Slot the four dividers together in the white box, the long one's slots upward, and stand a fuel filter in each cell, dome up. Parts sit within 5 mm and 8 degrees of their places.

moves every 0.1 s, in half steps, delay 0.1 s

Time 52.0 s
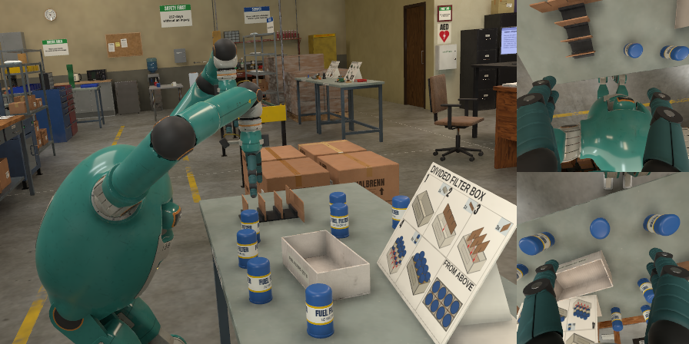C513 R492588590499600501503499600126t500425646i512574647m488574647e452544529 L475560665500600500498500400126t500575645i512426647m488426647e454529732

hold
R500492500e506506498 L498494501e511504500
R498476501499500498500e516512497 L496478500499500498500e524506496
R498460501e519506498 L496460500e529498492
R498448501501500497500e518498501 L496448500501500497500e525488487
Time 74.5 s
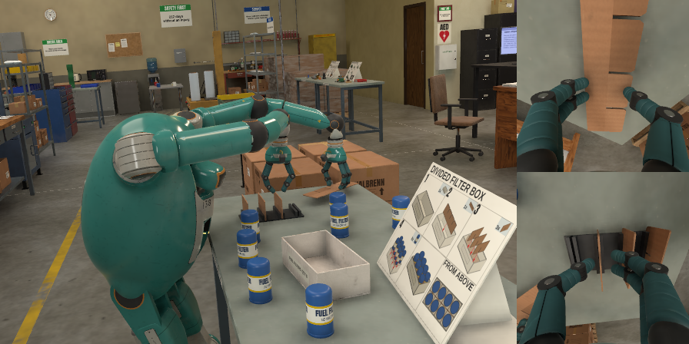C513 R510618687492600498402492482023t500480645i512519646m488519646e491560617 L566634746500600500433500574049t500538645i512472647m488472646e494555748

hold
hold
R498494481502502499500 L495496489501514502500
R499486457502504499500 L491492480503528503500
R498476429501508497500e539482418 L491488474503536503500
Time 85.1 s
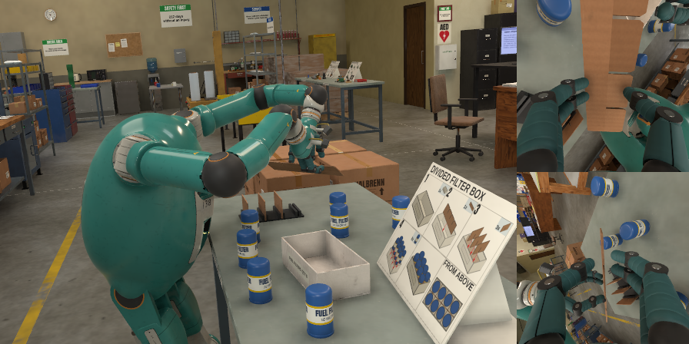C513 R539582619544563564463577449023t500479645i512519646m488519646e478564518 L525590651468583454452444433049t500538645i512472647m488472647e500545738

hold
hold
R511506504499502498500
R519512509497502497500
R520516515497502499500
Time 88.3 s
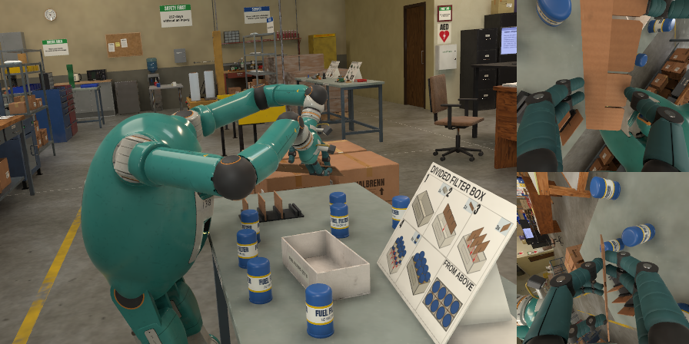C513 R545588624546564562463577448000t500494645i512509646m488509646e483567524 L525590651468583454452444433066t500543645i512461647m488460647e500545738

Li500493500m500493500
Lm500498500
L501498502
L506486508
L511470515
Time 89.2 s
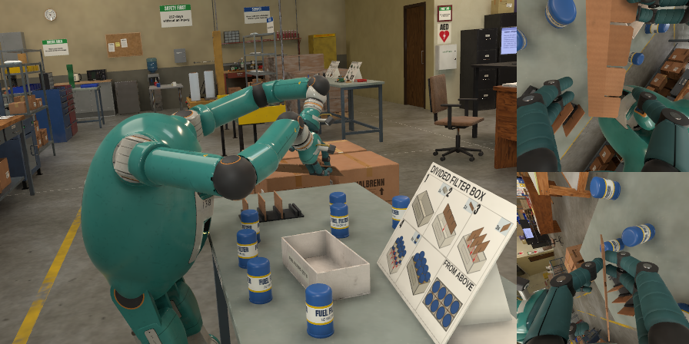C513 R545588624546564562463577448000t500494645i512509646m488509646e483567523 L528582655468583454452444433085t500552645i512449647m488449647e499542739

L517456523
L512464519
L507480510
hold
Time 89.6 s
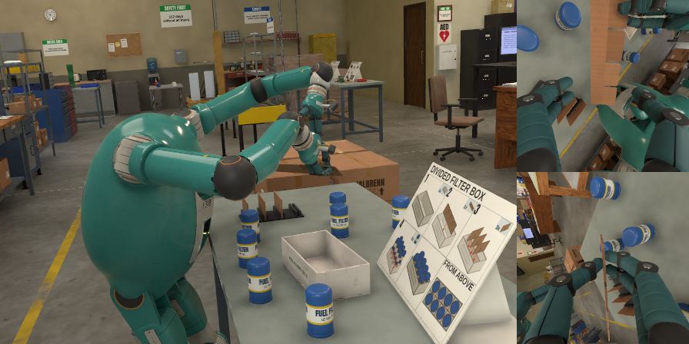C513 R545588624546564562463577448000t500494645i512509646m488509646e483567523 L532572661468583454452444433085t500552645i512449647m488449647e498538738

hold
hold
B500498501
B499494503
B499490505
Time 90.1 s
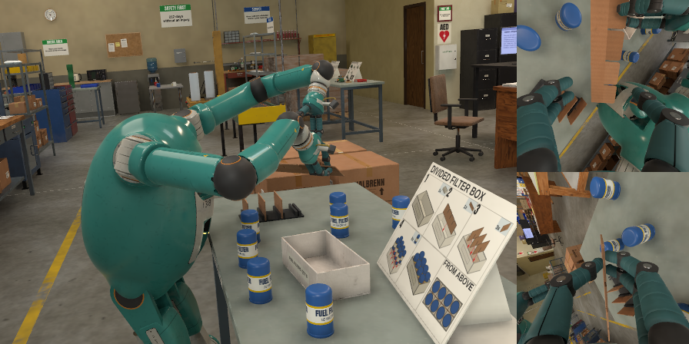C513 R545588624546564562463577448000t500494645i512509646m488509646e483567523 L532572661468583454452444433085t500552645i512449647m488449647e498538738

B499486507
B499482509
R502500499 B499479511
B499476513
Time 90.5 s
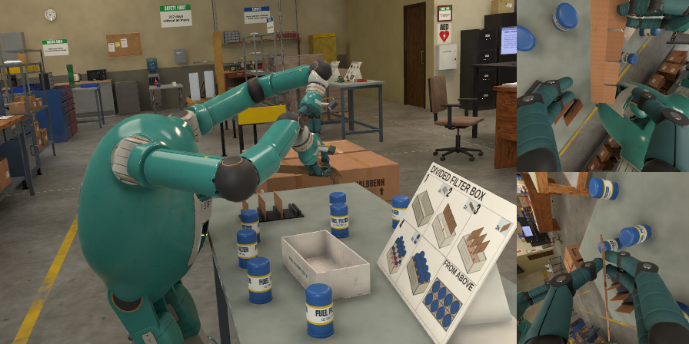C513 R544588621545564563464577447000t500494645i512509646m488509646e485567519 L530572658469583453453444432085t500552645i512449647m488449647e494538734

B499473515
B499470516
B498467517
B498465518
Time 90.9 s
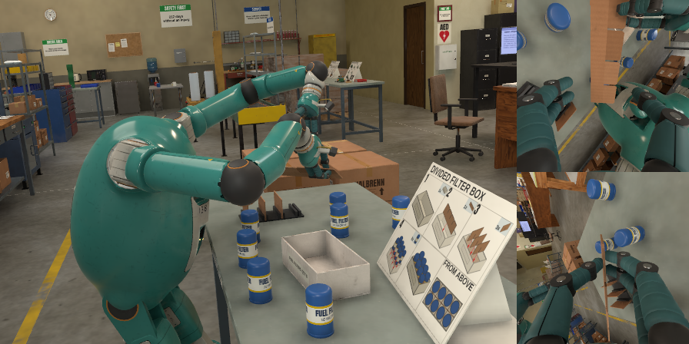C513 R543588615542564565467577446000t500494645i512509646m488509646e488567511 L528572651471583452456444430085t500552645i512449647m488449647e488538726

B498464519
B499463519
B499462520
B498461520
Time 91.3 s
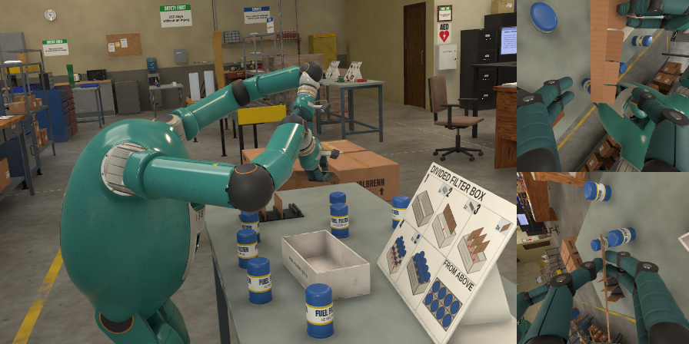C513 R541588606538564567470577444000t500494645i512509646m488509646e492567499 L524572641474583451460444427085t500552645i512449647m488449647e481538714

B498462520
B498462520
B498463520
B499465519
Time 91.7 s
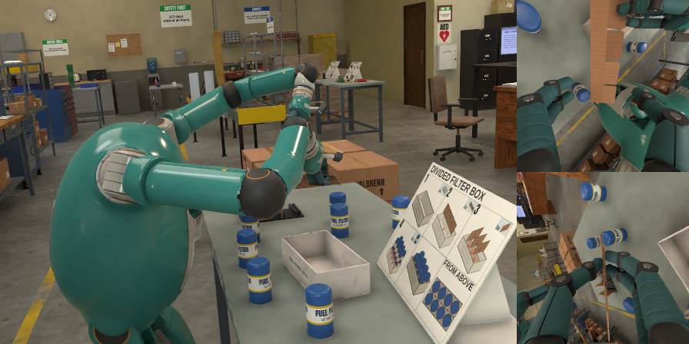C513 R540587597534564569473577442000t500494645i512509646m488509646e498567487 L521572631477583449465444425085t500552645i512449647m488449647e473538701

B499466518
B498468516
B498471515
B499474514
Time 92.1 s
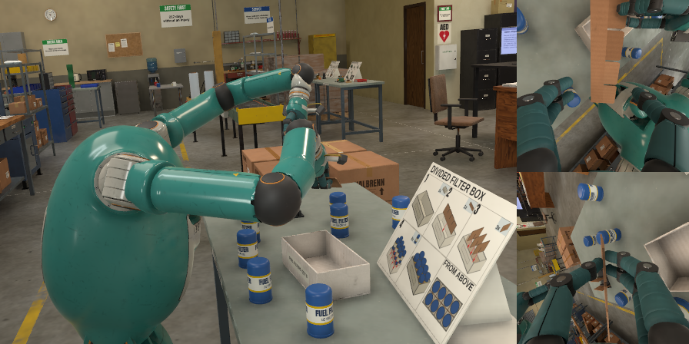C513 R540588588530564571477577441000t500494645i512509646m488509646e505567475 L519572621480583448469444423085t500552645i512449647m488449647e466538687

B499477512
B499481510
B499484508
B499488507
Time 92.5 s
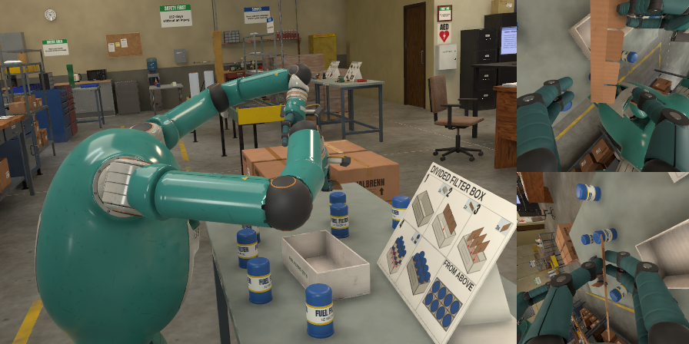C513 R540588583527564572479577440000t500494645i512509646m488509646e508567470 L518572615481583447472444422085t500552645i512449647m488449647e464538681

B500492505
B500496502
hold
hold
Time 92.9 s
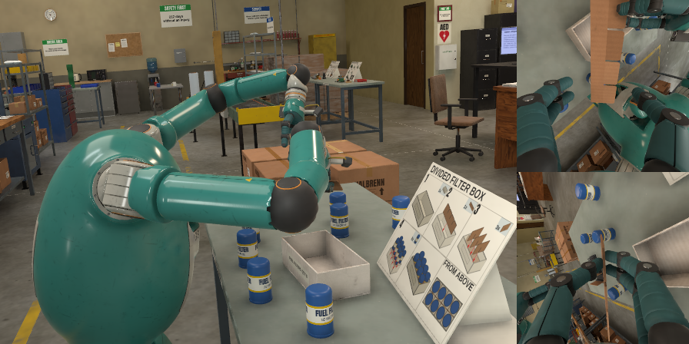C513 R540588581526564572480577440000t500494645i512509646m488509646e510567468 L518572613482583447473444422085t500552645i512449647m488449647e463538678

hold
Ri500493498m500491496
hold
hold
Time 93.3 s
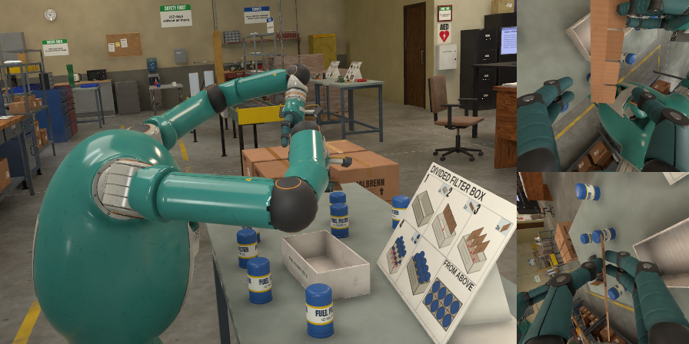C513 R540588582526564572480577440000t500494645i512509646m488509646e510567468 L518572613482583447473444422085t500552645i512449647m488449647e463538678

hold
L491510515504508498500t500494500i500505500m500505500
L483520531509516496500t500487500i500512500m500512500
L477530547513522494500
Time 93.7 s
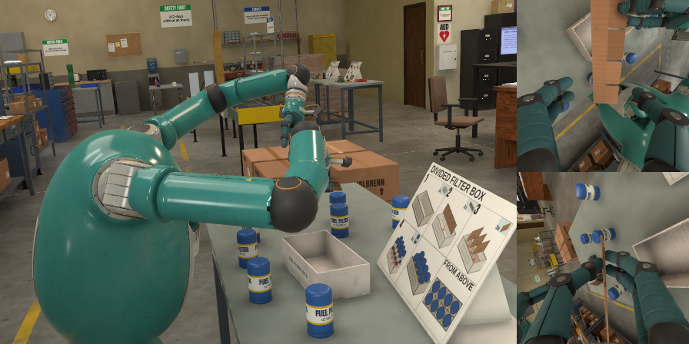C513 R540588581526564572480577440000t500494645i512509647m488509646e510567468 L517572614481583448471445422084t500551645i512450647m488450647e462538678

L470536557517526493500i500512500m500512500
L468540562518530490500t500496500i500512500m500512500
L466540563518532490500t500492500i500512500m500512500
L466540563517530488500t500489500i500512500m500512500
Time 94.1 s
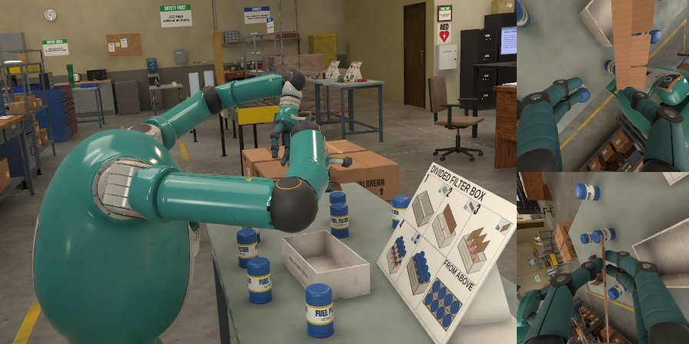C513 R540588582526564572480577440000t500494645i512509647m488509646e510567468 L510581628477590464451457424055t500539645i512466647m488466647e456541683

L466538563517530488500t500488500i500513500m500512500e461498521
L466540563516530487500t500488500i500506500m500505500
L466540563514530487500t500495500i500506500m500506500
L466542563513530486500t500495500
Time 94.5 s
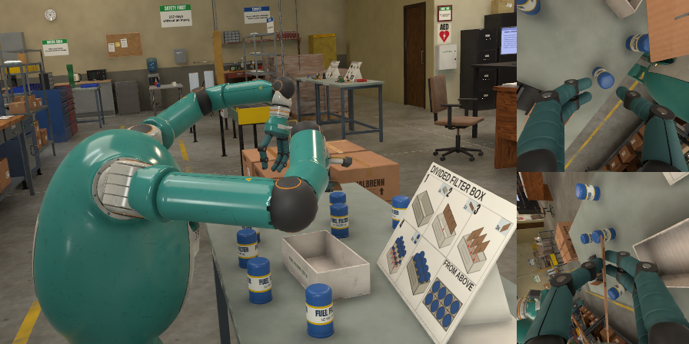C513 R540587581526564572480577440000t500494645i512509647m488509646e510567468 L503589640479595478433470432032t500527645i512478647m488477647e449541687

L466538563513530486500t500498499i500503499m500503499
L466538563513530484500t500491498i500507498m500507498
L466540563511530484500t500498499i500502499m500502499
L466540563510530483500t500494498i500506498m500506498
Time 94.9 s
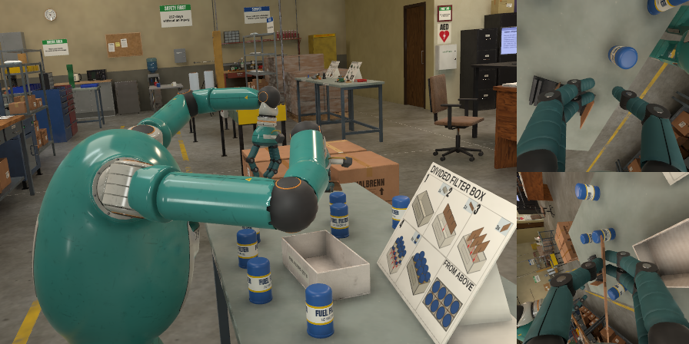C513 R540588581526564572480577440000t500494645i512509647m488509646e510567468 L496597654486599491417484447022t500521645i512481646m488481646e437542692

L465540561507530482500t500502501i500497501m500498501
L465540561507530482500
L465540561507530482500t500503502
L467542560506526484500
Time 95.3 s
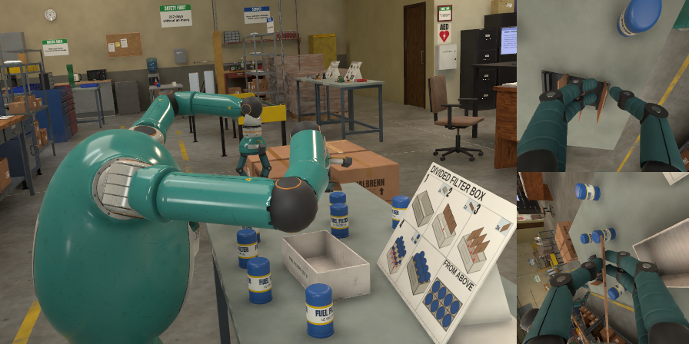C513 R540588582526564572480577440000t500494645i512509647m488509646e510567468 L489606668499600499406498467019t500519644i512483646m488483646e420541695

L471540554503520488500
L481532537m500499500
L491524519
L497516508500500500500
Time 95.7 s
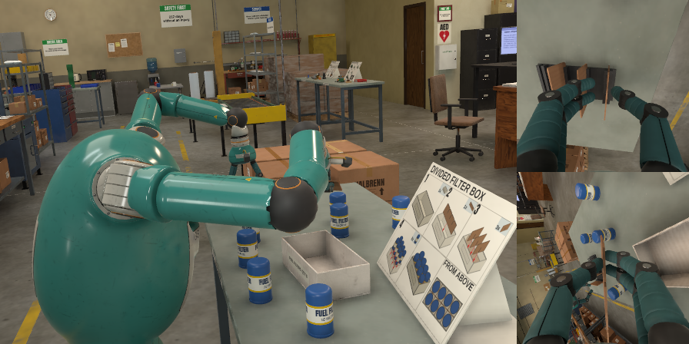C513 R540588582526564572480577440000t500494645i512509647m488509646e510567468 L483615679508600501402508481022t500521646i512481646m488481646e407539694

L499508503
hold
hold
hold
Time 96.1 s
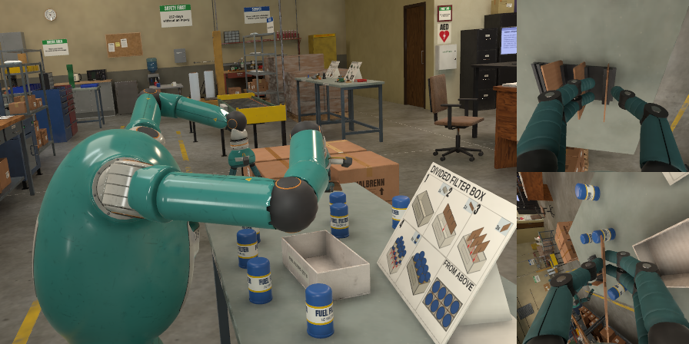C513 R540588581526564572480577440000t500494645i512509647m488509646e510567468 L482617680508600501402508481023t500521646i512481646m488481646e407539694

Ri500492496 L497512503501500502500t500499500
L492524506t500496498i500503499m500503499
L492532506499500503500t500497500i500503500m500503500
L495534504499500503500t500496500i500505500m500504500
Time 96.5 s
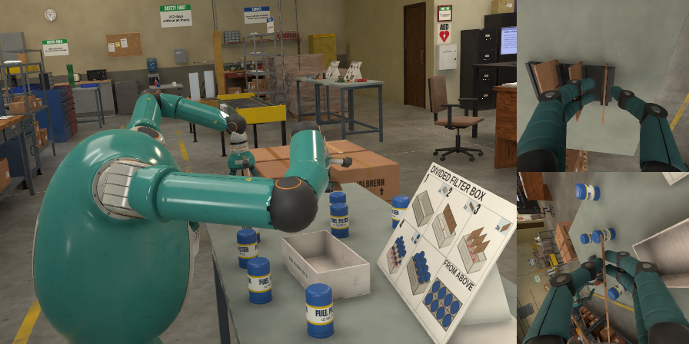C513 R540588581526564572480577440000t500494645i512509646m488509646e510567468 L481621681506600501402506481018t500518645i512482646m488482646e407540694

L499532503t500497501m500504501
L500528500t500496500i500504500m500504500
L500516500t500496500i500505500m500505500
Lt500495500m500505500
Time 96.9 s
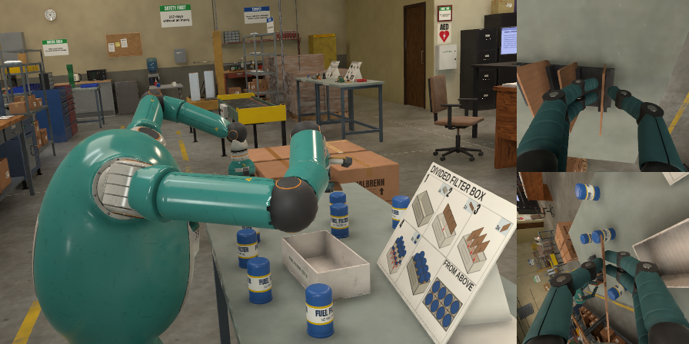C513 R540588582526564572480577440000t500494645i512509646m488509646e510567468 L481627681506600501402506481011t500515645i512486646m488486647e409541694

Lt500496500i500505500m500505500
Lt500495500i500505500m500505500
Lt500495500i500505500m500505500
Lt500495500i500505500m500505500
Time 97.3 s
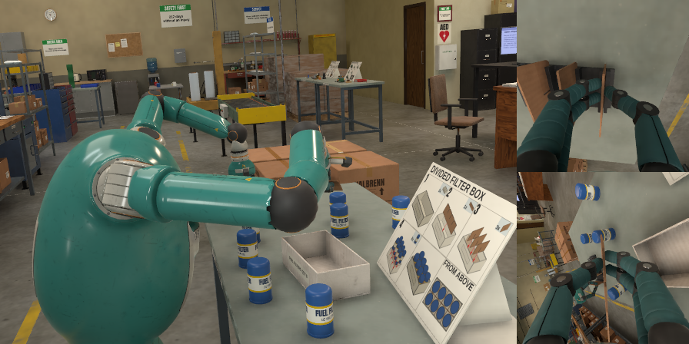C513 R540588581526564572480577440000t500494645i512509646m488509646e510567468 L481627681506600501402506481001t500510645i512491647m488491647e409541694

R499502494494506502500 Lt500496498i500503498m500503498
R498506481486514504500 Lt500491495i500507496m500507496
R496506471479522507500 L500490500t500486492i500511494m500511494
R498508466476526510500 L500470500
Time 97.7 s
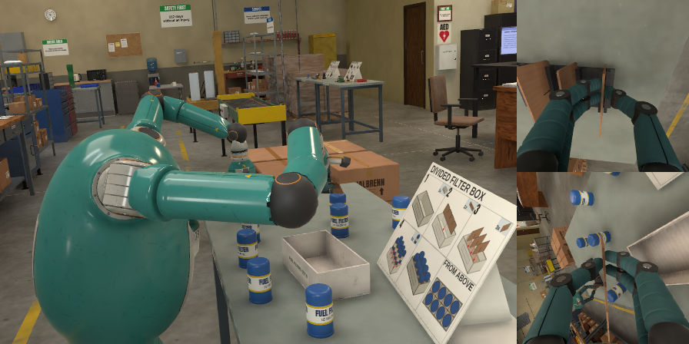C513 R540589578531571564471571435000t500494645i512509646m488509646e510564468 L481626681506600501402506481000t500508645i512493646m488493646e409541694

R498508466477528512500 L502446499500496500500m500511495
R498508466477528512500 L504426498501492497500
R499508468477526512500 L507410497502488495500
R499510468478526514500 L510400493503484492500
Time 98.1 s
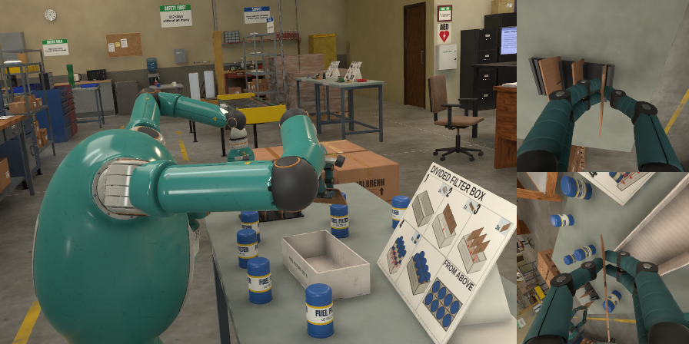C513 R540590571535581546454558432000t500494645i512509646m488509646e511559470 L481614681507600502403508478000t500508645i512493646m488493646e406539693

R498510466479526516500 L517396493503482492500
R500508465479528518500 L520396491504484494500
R501508467479528518500 L524398490504484494500
R501510467480526520500 L526398489504482494500
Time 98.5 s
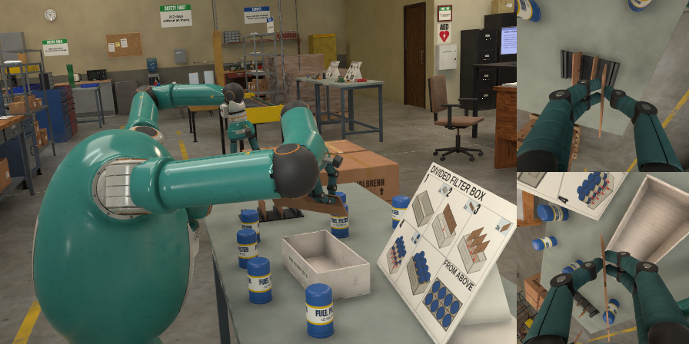C513 R539592563532591526435541436000t500494645i512509646m488509646e512554474 L485591679512599506407514466000t500508645i512493646m488493646e405537693

R501510467482526519500 L528398488503482492500
R500510465483526521500 L529400487503484492500
R500510465483526521500 L529402485504484494500e558490497
R501510467485526522500 L529404487505484496500e564482492
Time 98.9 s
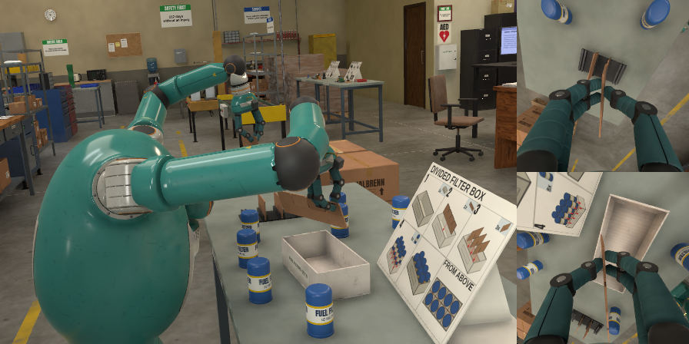C513 R539595554519598506417519448000t500494645i512509646m488509646e513551478 L492566676517598511414520453000t500508645i512493646m488493646e416536693

R501510467485528522500 L528416488505488496500
R502512464486528523500 L522444490
R502512464488526523500 L513468494502498499500
R500516461490524522500 L506488498
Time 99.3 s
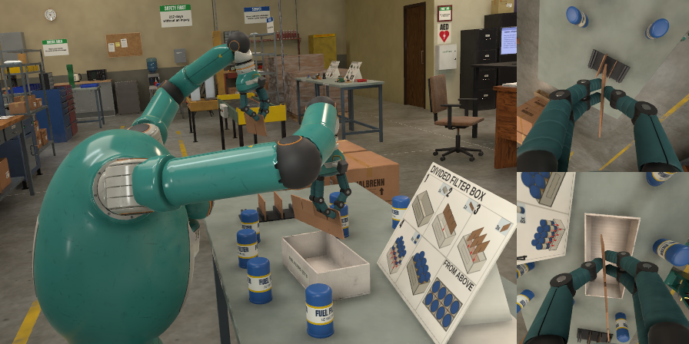C513 R539597547504600496407502463000t500494645i512509646m488509646e513551480 L497553675518597514417523449000t500508645i512493646m488493646e425533691

R497518464494518516500
R498516470497508508500
R500514480
R500510491500500500500
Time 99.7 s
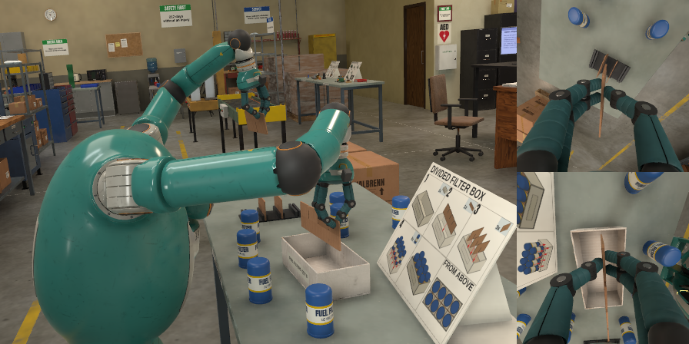C513 R538601539494599492404492473000t500494645i512509646m488509646e513554476 L497552674518597514417523449000t500508645i512493646m488493646e427533691

R500506500
R501502502
hold
hold
R504508498502500499500
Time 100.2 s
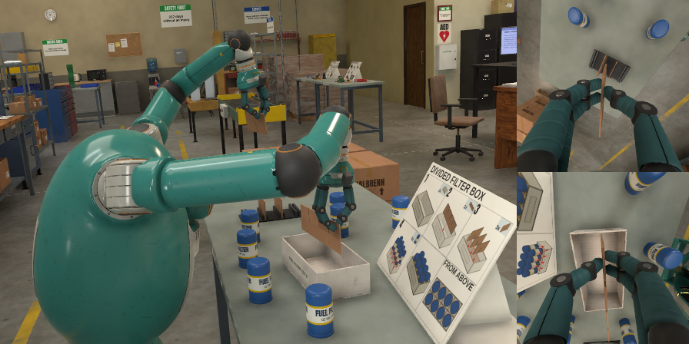C513 R538602539494599492404492473000t500494645i512509646m488509646e513554476 L497552674518597514417523449000t500508645i512493646m488493646e427533691

R506514499503502497500
R504516500
R502514499502500499500
R500518500
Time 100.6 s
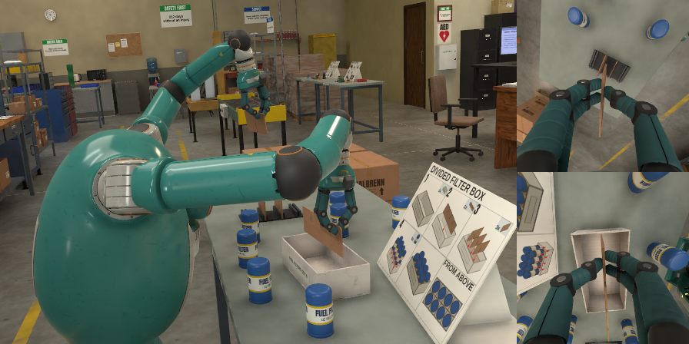C513 R539604539495600493404494474000t500494645i512509646m488509646e512556475 L497552674518597514417523449000t500508645i512493646m488493646e427533691

R500520500
R499520503
R498520505e500502500
R499524503503500501500
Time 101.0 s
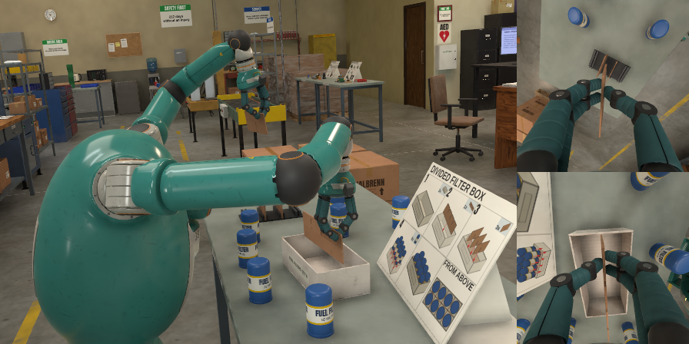C513 R539608539495600494404494474000t500494645i512509646m488509646e513558475 L497552674518597514417523449000t500508645i512493646m488493646e427533691

R501530497507500501500
R500538496508500503500
R500542496507500501500
R501548497504500500500
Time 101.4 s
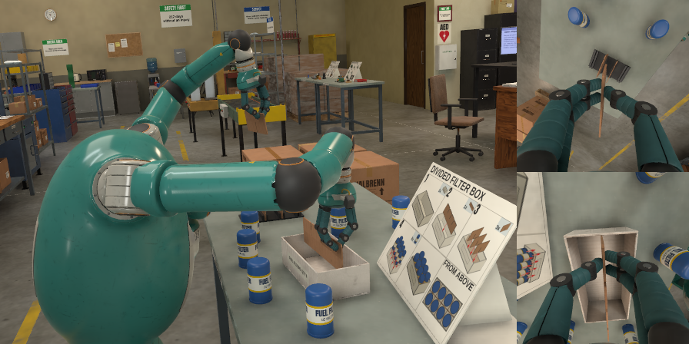C513 R539614539494600497404494473000t500494645i512509646m488509646e512561473 L497552674518597514417523449000t500508645i512493646m488493646e427533691

R500548500503500501500
R499542503
R498532501
R500520500
